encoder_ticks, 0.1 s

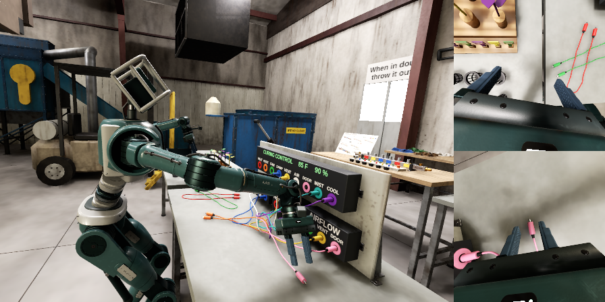R joints 86 60 -101 67 64 -83 108, 507 -574 60, -3 -50 -86, -100 8 -2, 38. L joints -29 89 47 121 92 -85 16, 396 386 223, 36 -9 -93, -25 -97 0, 110. Torso joints 336. Base. Camera 77 -1038 469, 35 92 -16, 94 -35 5
3026,2727,894,2814,2777,1108,3279,38,1716,3056,2587,3428,3097,1080,2233,110,336,0,0,2048

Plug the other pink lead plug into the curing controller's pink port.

3014,2723,894,2809,2776,1117,3284,38,1715,3057,2586,3428,3097,1080,2233,110,335,0,0,2048
